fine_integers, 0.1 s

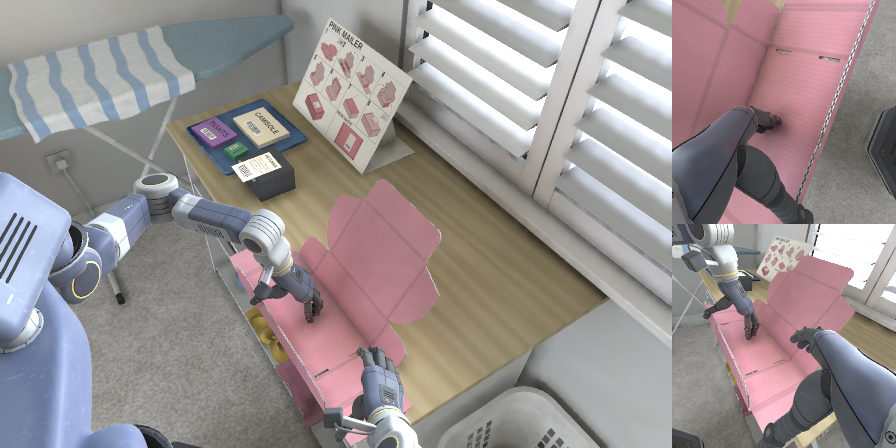R 428 -162 887, -19 49 -85, 74 64 20, 96, tips 15 -28 113, 21 121 115, 4 121 116, -13 122 112, -29 118 91. L 431 113 798, -32 23 -92, -76 52 39, 96, tips 15 20 119, 21 -112 122, 4 -113 121, -12 -114 118, -28 -111 97. Base. Camera 181 -528 1773, 36 59 -72, 85 -52 -1
42750,-16247,88681,-10571,-24847,-5533,9600,1495,-2806,11326,2087,12070,11479,402,12117,11583,-1250,12163,11246,-2854,11803,9134,43118,11332,79850,13626,-25781,-5386,9600,1477,1999,11869,2061,-11151,12174,395,-11282,12080,-1215,-11397,11771,-2840,-11134,9688,0,0,0

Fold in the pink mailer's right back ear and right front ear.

47725,-17047,87993,-11339,-23821,-5520,9600,1494,-2190,11749,2088,11691,11727,397,11777,11825,-1253,11785,11533,-2817,11429,9505,43037,11417,78882,13355,-25466,-5896,9600,1389,1909,11882,2100,-11565,11904,372,-13230,11541,-1208,-11402,11765,-2831,-11228,9657,12,18,-3
